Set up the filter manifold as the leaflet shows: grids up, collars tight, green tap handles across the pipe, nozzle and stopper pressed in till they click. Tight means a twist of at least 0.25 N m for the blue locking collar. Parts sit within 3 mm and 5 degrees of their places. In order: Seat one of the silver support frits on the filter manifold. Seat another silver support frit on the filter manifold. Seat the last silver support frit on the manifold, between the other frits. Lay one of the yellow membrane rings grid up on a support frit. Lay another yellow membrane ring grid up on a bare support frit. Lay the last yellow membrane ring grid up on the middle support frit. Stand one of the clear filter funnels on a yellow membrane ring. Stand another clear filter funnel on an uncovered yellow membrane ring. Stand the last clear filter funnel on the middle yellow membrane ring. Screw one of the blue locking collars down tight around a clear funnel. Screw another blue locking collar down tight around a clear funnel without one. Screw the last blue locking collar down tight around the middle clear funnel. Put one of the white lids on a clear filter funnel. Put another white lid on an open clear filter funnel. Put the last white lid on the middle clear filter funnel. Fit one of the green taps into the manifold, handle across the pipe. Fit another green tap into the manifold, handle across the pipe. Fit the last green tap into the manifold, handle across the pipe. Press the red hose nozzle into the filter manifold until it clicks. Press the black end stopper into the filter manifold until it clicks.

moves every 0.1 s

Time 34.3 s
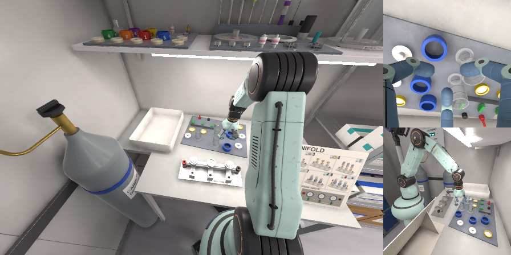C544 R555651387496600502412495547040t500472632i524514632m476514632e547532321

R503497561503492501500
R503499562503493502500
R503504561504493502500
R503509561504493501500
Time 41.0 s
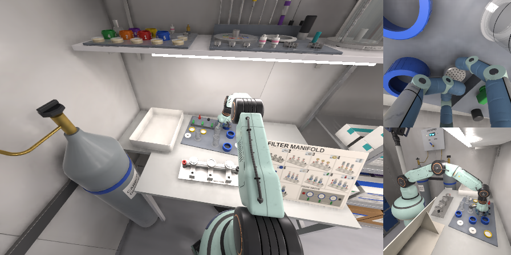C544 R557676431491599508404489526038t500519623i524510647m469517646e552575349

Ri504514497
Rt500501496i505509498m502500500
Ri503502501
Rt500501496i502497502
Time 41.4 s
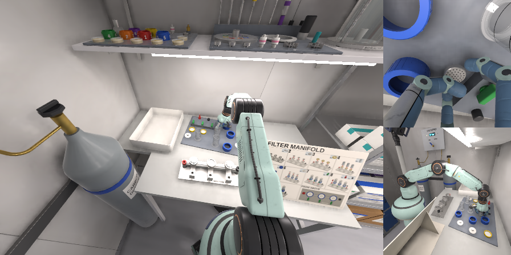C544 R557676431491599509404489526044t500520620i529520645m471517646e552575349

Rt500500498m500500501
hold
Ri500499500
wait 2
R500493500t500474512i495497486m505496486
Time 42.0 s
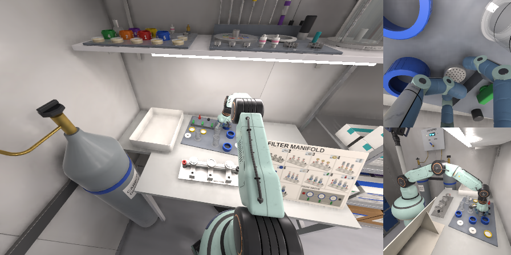C544 R557676431491599508404489526042t500519618i529517646m471517647e552575349

R500487500t500454515
R500490500
R500497499t500474505
Rt500490501
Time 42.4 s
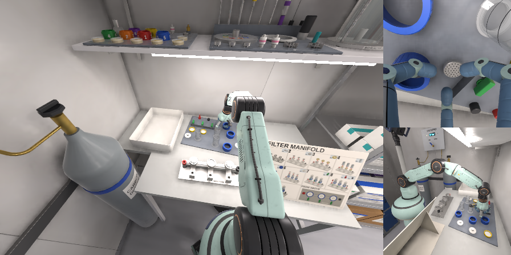C544 R557672431491599509404489526039t500474633i524514633m476513633e552573348

Rt500497500
R499499501500501499500t500499499
R496494501498504498500
R492491502495507496500
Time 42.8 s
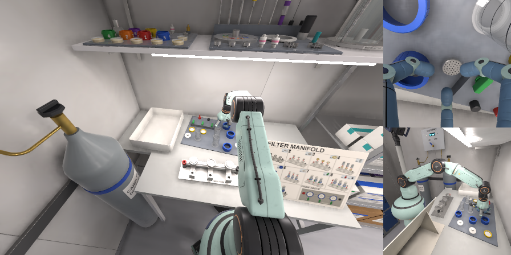C544 R556670431493600507405491530040t500472632i524514633m475514633e551573348

R491499502494509494500
R492508502494509494500
R496507501496505497500
R499503500499502499500
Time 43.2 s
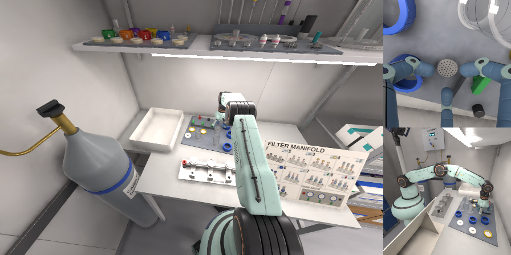C544 R554672432500600500408500540040t500472632i524514633m475514633e548579350

hold
hold
R499508501500497500500
R498515501499494500500
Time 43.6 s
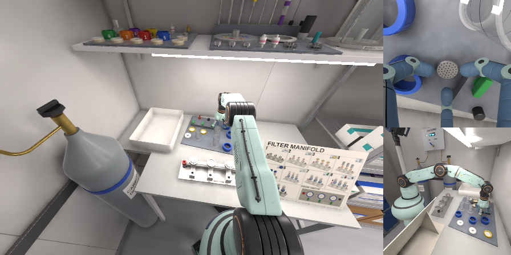C544 R554674432500600500407500538040t500472632i524514633m475514633e548580351

R498517501
R500513501
R500508500
hold
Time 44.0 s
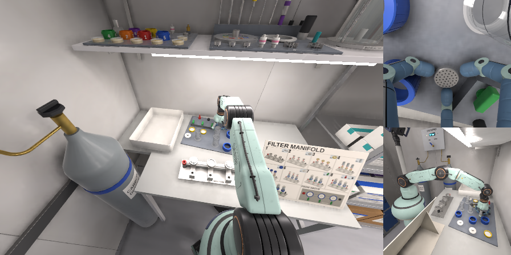C544 R553679432500600500406500535040t500472632i524514633m475514633e548585352

hold
hold
Rt500505500i491495500m505498500
hold
Ri496497500m505498500
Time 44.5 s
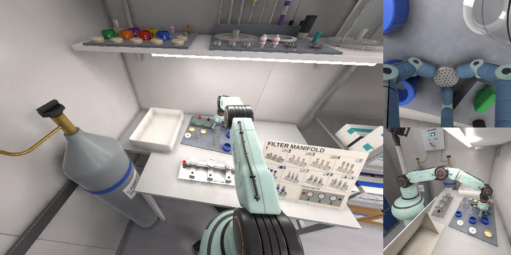C544 R553679432500600500406500535031t500476633i519511633m478512633e548585352

Rt500498500m501500499
Rt500501498i497498497m504498497
Rt500502498i494497496m505497496
R500494500t500503499i494497497
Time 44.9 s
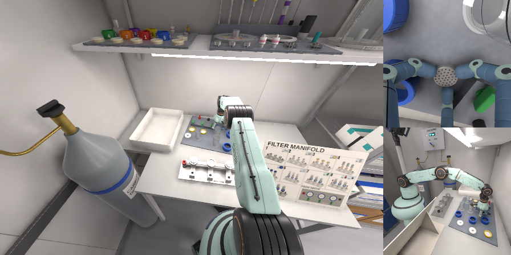C544 R553679432500600500406500535030t500475632i518510632m480512632e548585352

R500485500m504497498
R500471497t500503499m505497498
R499455493500502500500t500504498m506497498
R496447486500503500500i495497497
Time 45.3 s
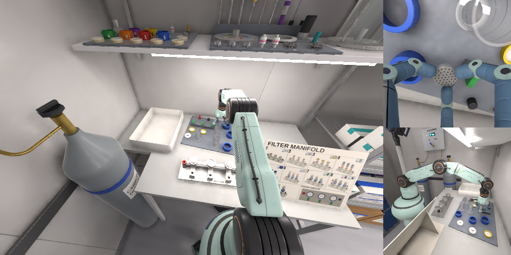C544 R553664430500600500407500537030t500475632i518510632m480511632e547575349

R493448476500504500500
R489457463500505500500t500505497i494496496m507496496
R485470450499505500500t500506497i493496496m508496496
R483484442499505500500i492496496
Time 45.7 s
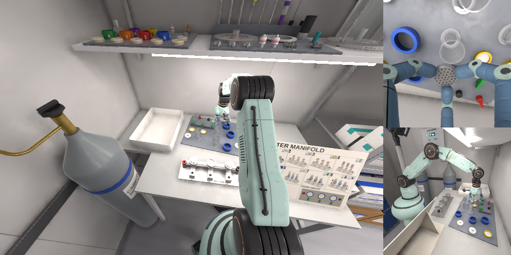C544 R548648412500600501410500543030t500475632i518510632m480512632e544549337

R482492438499506500500
R481498436499506500500
R481502436499506500500
R481504437499506501500
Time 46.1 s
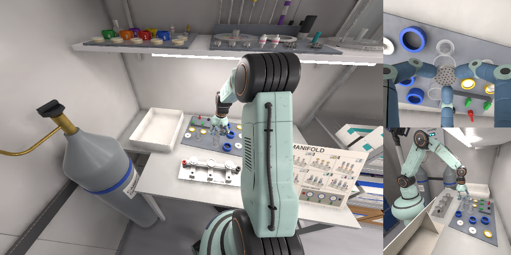C544 R540647385500600501414500551030t500476632i518510633m480512633e540531319

R481504436498506501500
R482505436498505500500
R482505438499505500500
R484505445499504500500
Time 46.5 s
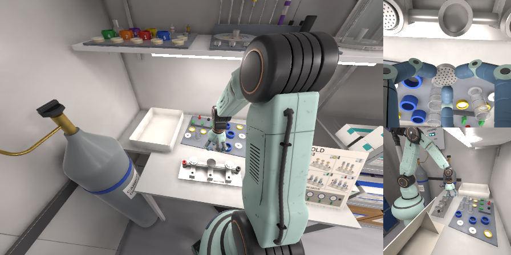C544 R532650357500600501418500558030t500476632i518510633m480512633e536521304

R486505453499503500500
R490507466499503501500
R494509478
R496508488499500500500t500505498i494496496m506495496
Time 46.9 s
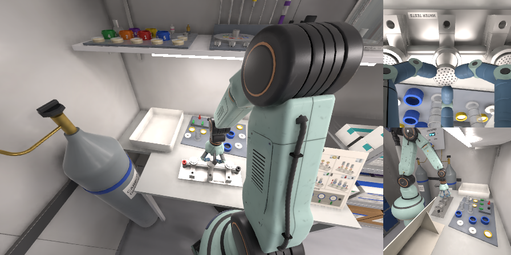C544 R528653344500600501420500560030t500476632i518510633m480512633e535518297

Rt500504498i495497497m505496497
hold
hold
R500505500
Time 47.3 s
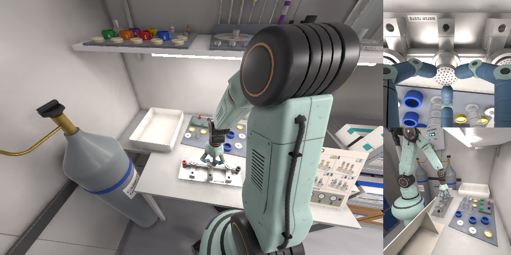C544 R528654344500600500420500560030t500475632i518510633m480512633e534518297

R500510500
R500512500
R500511500499500501500
R500509500
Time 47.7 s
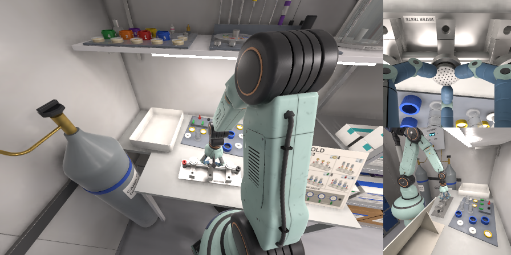C544 R528659343499600499420500560030t500475632i518510633m480512633e534520302

R500506500500500500500
R500503500
Ri494496497m506496497
Rt500505497i494496496m507496496
Rt500506497i493495496m508495496
R500500500
hold
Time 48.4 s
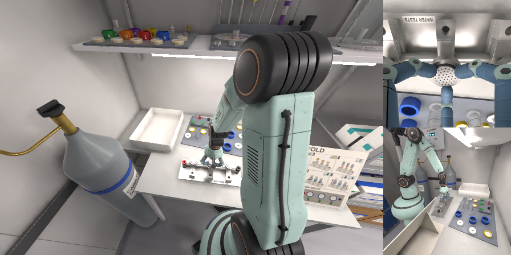C544 R528659343499600499420500560030t500475632i518510632m480511633e534521303

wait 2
Rt500505497i494496497m506496496
Rt500502499i497498499m503498499
Rt500499500i501500500m499500500
Rt500497500i503501500m497502500
Rt500495500i505503500m495503500
Rt500492502i510507502m491505502
hold
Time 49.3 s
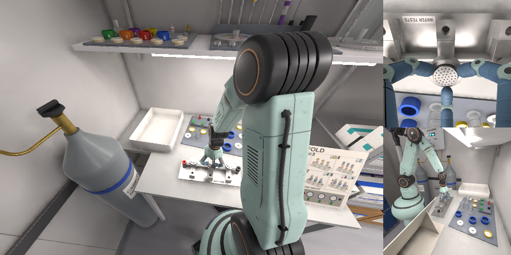C544 R528659343499600499420500560040t500470633i523512633m476514633e534521303

hold
hold
R503495504
R508489510
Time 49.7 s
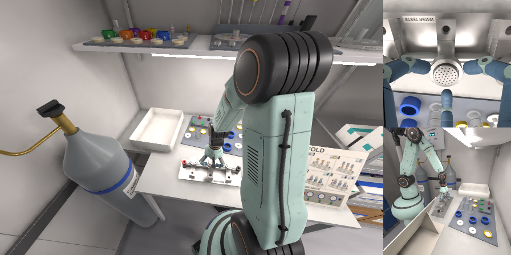C544 R528659344500600499420500560051t500466634i528517634m471516634e534520303

R517486522
R526486533501501500500
R532488542
R535491546501502499500
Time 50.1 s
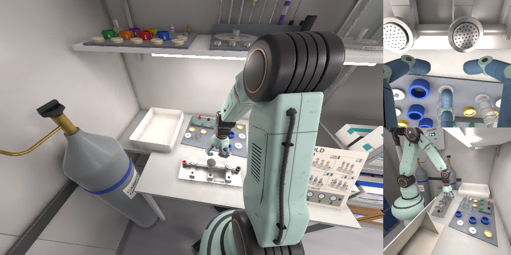C544 R538653357499600500421499561051t500466634i529517634m471516635e539521305

R536495548502502499500
R537498549502502499500
R537501548502503499500
R537505547502503499500
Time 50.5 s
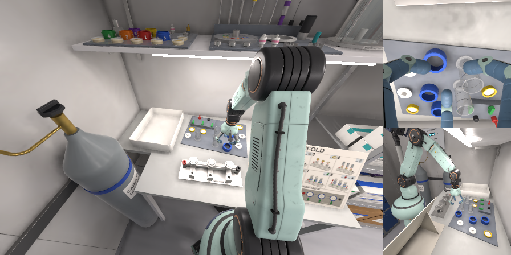C544 R554651379500600502423499564051t500466634i529517634m471516635e546528316

R537508548503502498500
R536510548503502498500
R536511547503503499500
R535512547503503499500
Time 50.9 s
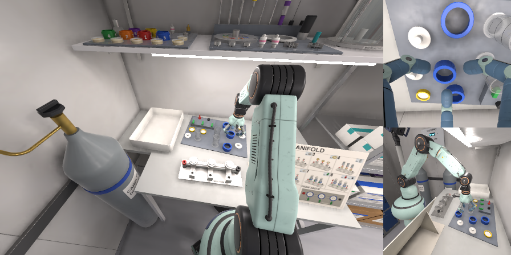C544 R571655399501600504425498567051t500466634i529517634m471516635e554541329

R536513548503503499500
R536513548503502499500
R534513547503502499500
R532513544503502499500
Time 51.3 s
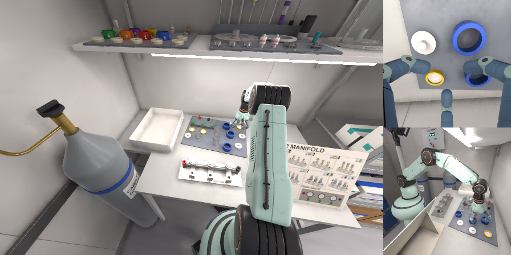C544 R586660420502600507428497569051t500466634i529517634m471516635e563560341

R528513538
R523512531502501500500
R515512522
R509512513
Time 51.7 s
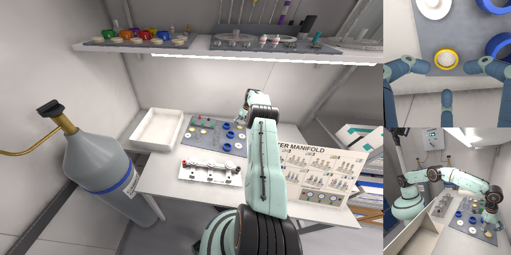C544 R596665434502600508429496570051t500466634i529517634m471516635e569584348

R504507507
hold
R500500501
R500501500
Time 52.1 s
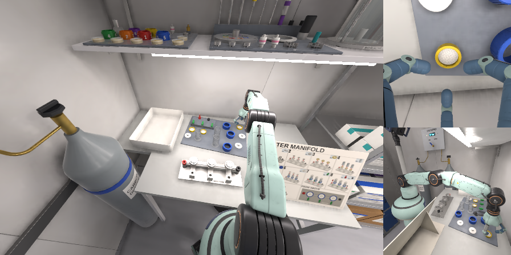C544 R598667435502600509429495570051t500466634i529517634m471516635e570589349

hold
hold
R499506500500502500500
R498514499499504500500
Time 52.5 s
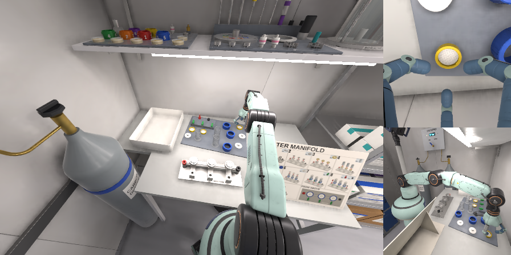C544 R598668436503600509430495571051t500466634i529517634m471516635e570590349

R498520499499504500500
R499521499500503501500
R499517499
R500512499
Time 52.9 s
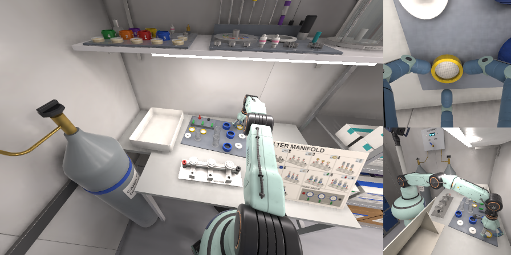C544 R597676435502600508433495574051t500466634i529517634m471516635e570594349

R500506500
hold
hold
Rt500506498i495497498m505498498
Ri491495498m509495498
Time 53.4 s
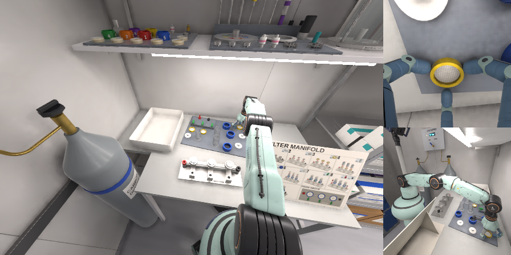C544 R597678435502600508433495574049t500467634i528516634m471516634e570595349

hold
Rt500503500i500500499
R500501500t500499500i497498498m503499498
Rt500500499i495497497m505498497
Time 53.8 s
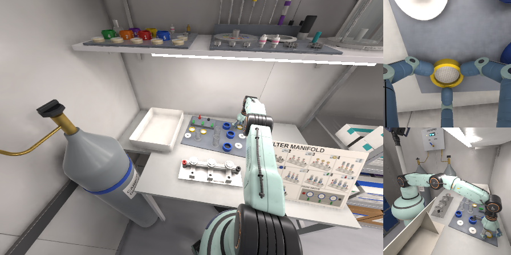C544 R597678435502600508433495574041t500471633i525514633m476514633e570595349

Rm504498497
hold
R499499499t500502499
R496493496m504498498
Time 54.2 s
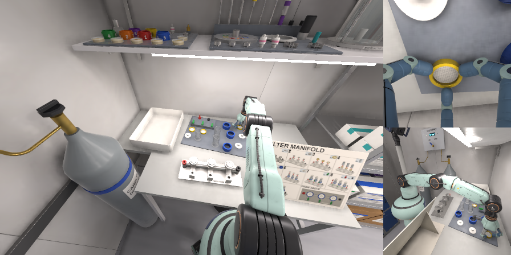C544 R597678435502600508433495574040t500470633i523513632m476513632e570595349

R491486492
R481478483m504497498
R471474474499499500500t500503499m505497497
R464471467498498500500t500504499i496497498m506496497
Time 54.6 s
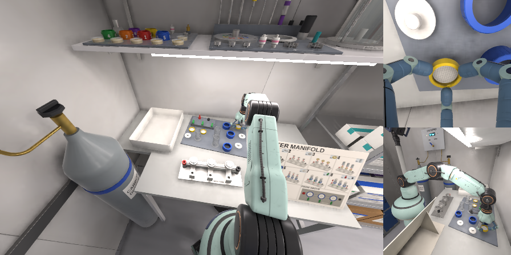C544 R589670428502600508433495574039t500470633i522513632m476513632e565573346

R461470463498498500500i495497497m507496496
R460471462498498500500t500505498i494496497
R459473461498497500500
R457475460498497500500i495496497
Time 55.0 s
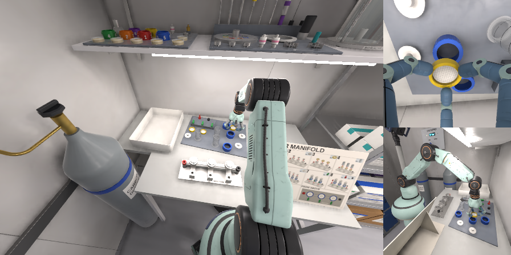C544 R572657411502600507430496571039t500470633i522513632m476513632e555549335

R456478460497497501500
R456482460497497501500
R455485459497497501500
R455489459497496501500
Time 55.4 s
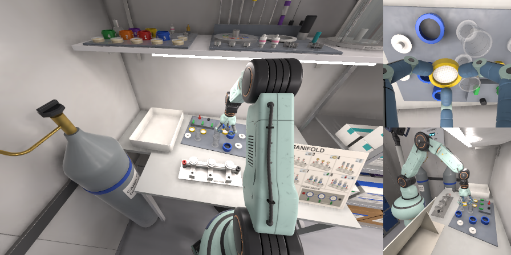C544 R552649393502600505427498568039t500470633i522513632m476513632e545533322

R455493458498496501500
R454496458498497500500
R454498458497497500500
R453500458497497501500
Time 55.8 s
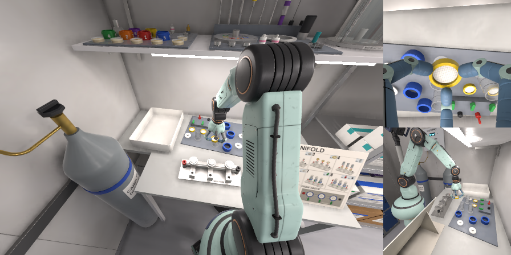C544 R533647374502600503424499565039t500470633i522513632m476513632e536525310

R454501459498497501500
R455501459498497501500
R458501461498498501500i496495498m507495497
R464503467498498501500
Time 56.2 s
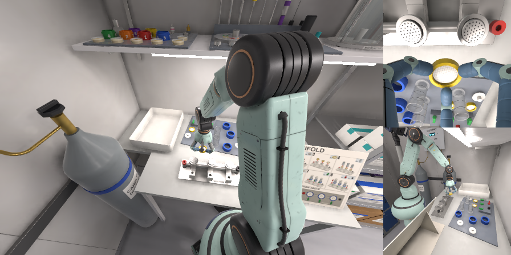C544 R514648356501600501421500562039t500470633i522513632m476513632e529520301

R471505474
R479507482499499501500
R487508489
R494506495
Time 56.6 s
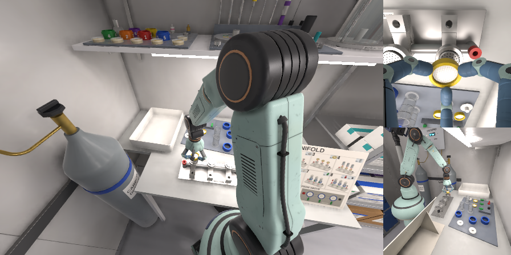C544 R504651347501600500420500560039t500470633i523512632m476512633e525520299

hold
hold
hold
R499505500503500502500
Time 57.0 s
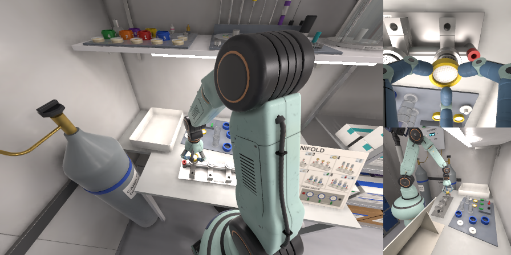C544 R504651347500600500420500560039t500470633i523512632m476512633e525520299

R499510500505500504500
R499511499506500504500
R500511499505500503500
R500509499503500501500t500506497m506495496
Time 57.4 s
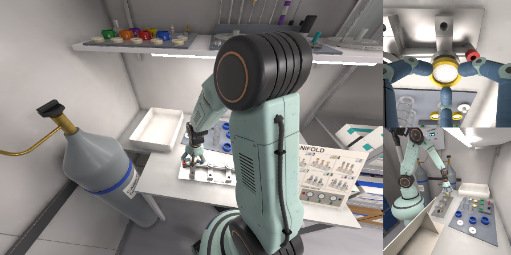C544 R503656347495600508420491560039t500470633i523511633m477512633e525520300

R500507500
hold
Rt500505498
hold
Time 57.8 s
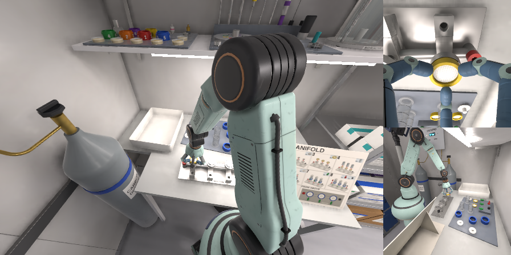C544 R503657347495600509421491560039t500470632i523512633m476512633e524521301

hold
R500500500
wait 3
Rt500503499i497498498m504497498
Rt500501500i499500500m501499500
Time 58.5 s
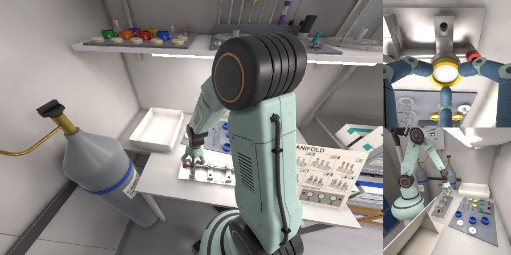C544 R503657347495600509421491560039t500470632i523512633m476512633e524521301

Rt500498502i502501500m498501500
Rt500497505i503502500m497502500
hold
Rt500499501
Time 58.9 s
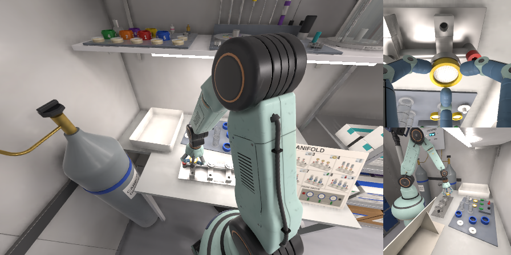C544 R503657347495600509421491560045t500467636i526513633m474513633e524521301

Rt500501497i504503501m496503501
Rt500500497m497503501
hold
Rt500499500
R500498502i500501500m500501500
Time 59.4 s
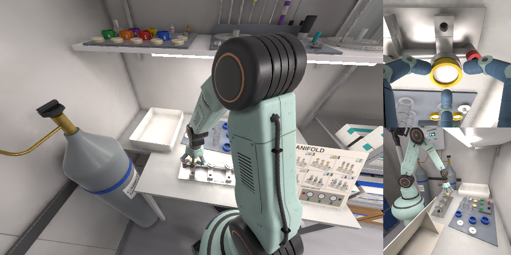C544 R503657347495600509421491560050t500468633i529516634m471516634e524521301

R502493506
R504488513
R507487525
R509489534
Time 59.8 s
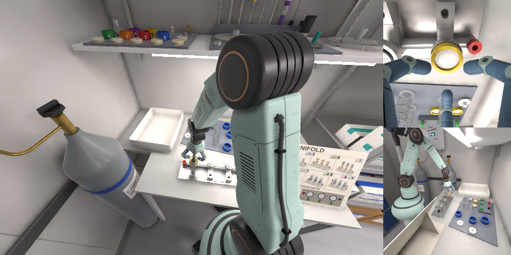C544 R505653353495600509421491560050t500467634i529517634m471517634e526521301

R509493536
R508495532
R507496524501500500500
R505498516
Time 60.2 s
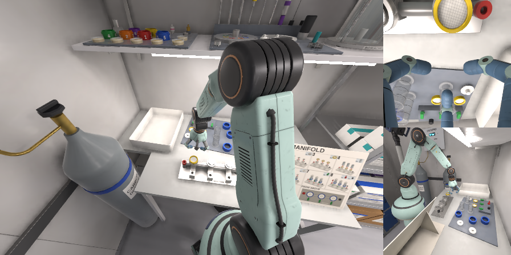C544 R509650367495600508421491560050t500467634i529517634m471517634e528523306

R502499508
hold
hold
hold
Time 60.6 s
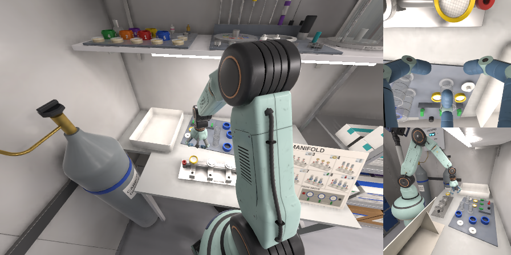C544 R509650369495599509421491560050t500467634i529517634m471517634e528524307

Rt500495504i504502504m497502504
Rt500483511i515509512m485509512
Rt500468514i530517514m470517514
Rt500459509i536521509m464521509
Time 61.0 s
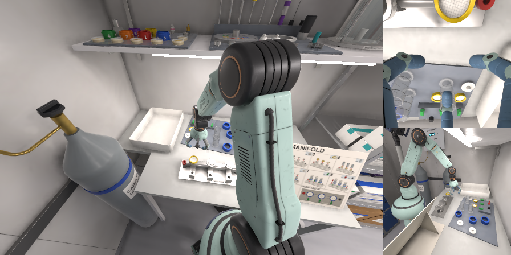C544 R509650369495599509421491560083t500451645i543525645m457525645e528524307

Rt500471503i525514503m475514503
Rt500481498i515509498m485508498
hold
hold
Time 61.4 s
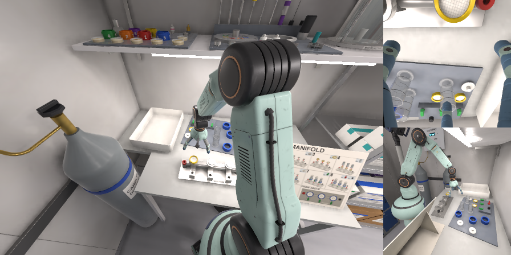C544 R509650369495599509421491560142t500419647i570540647m430540647e528524307

hold
R501497505500501500500t500503500i497498500m503499500
R503493511500503500500t500514500i489494500m511494500
R506493521499507501500t500513500i490494500
